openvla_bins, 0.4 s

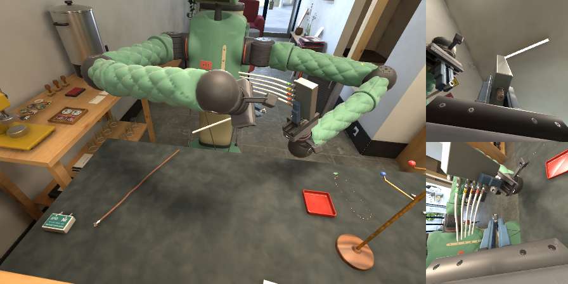R 127 -88 578, 57 6 82, 7 99 -12, 7. L 254 -115 584, -31 -62 -72, 81 -57 14, 22. Camera 1407, 3 -76 -65

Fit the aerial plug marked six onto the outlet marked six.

130 100 119 158 160 166 0 128 128 128 128 128 128 0
